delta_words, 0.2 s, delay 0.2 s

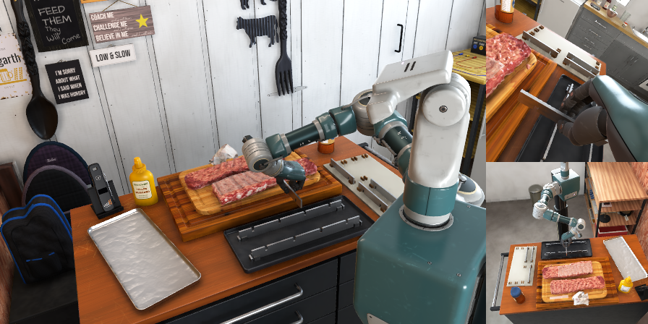R 90 696 1071, 1 98 22, 91 -10 40, 0, tips 15 38 124, 23 54 125, 6 53 125, -10 43 56, -22 42 51. Base. Camera 826, -4 48 88, 100 8 0

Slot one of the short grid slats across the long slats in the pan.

R left 59 down 20 near 62 ccw 1t501515494i499493497m499492496r500500500l500500500 B500500500
